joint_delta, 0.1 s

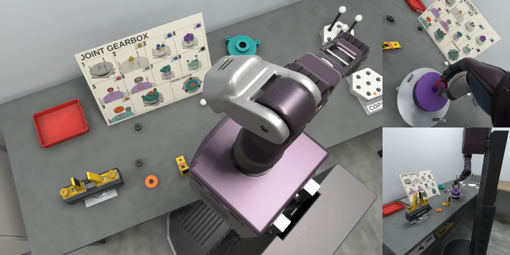R joints -3 62 -89 123 -44 -69 114, 159 -205 119, 3 2 -100, 100 -8 3, 24, tips 11 19 105, 21 54 106, 6 56 105, -8 35 48, -18 35 44. Torso joints 926. Base. Camera 25 157 1207, 22 -23 -95, -73 -69 0

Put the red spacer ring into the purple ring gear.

R500497501495500502501485t501509499i498495499m500496499r500499500l500500500 B500500500
